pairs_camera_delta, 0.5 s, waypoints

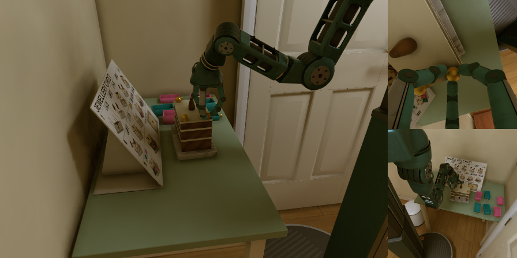R 40 -52 859, 2 87 49, 68 35 -64, 22, tips 0 -19 152, 17 10 153, -17 10 152. Base. Camera 1331, -1 -87 -49

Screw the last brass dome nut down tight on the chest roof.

position x=+1 y=+2 z=+0 rotation rx=-0.2 ry=-29.2 rz=-16.1 grip=-6 thumb thumb_x=+0 thumb_y=+3 thumb_z=+0 index index_x=-3 index_y=-2 index_z=+0 middle middle_x=+2 middle_y=-2 middle_z=+0 | base forward=+0 left=+0 turn_left=+0.0
